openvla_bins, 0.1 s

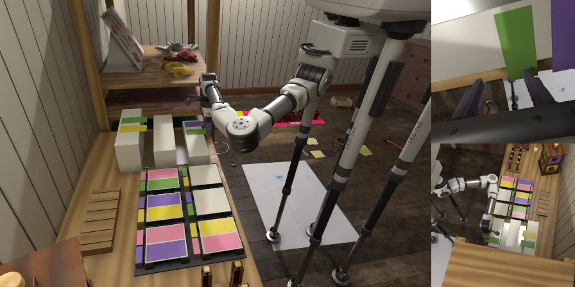R -39 -63 1145, -4 84 55, -20 -54 81, 62. Base. Camera 659, 4 -83 -55

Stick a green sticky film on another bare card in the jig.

128 124 134 128 128 128 143 128 128 128
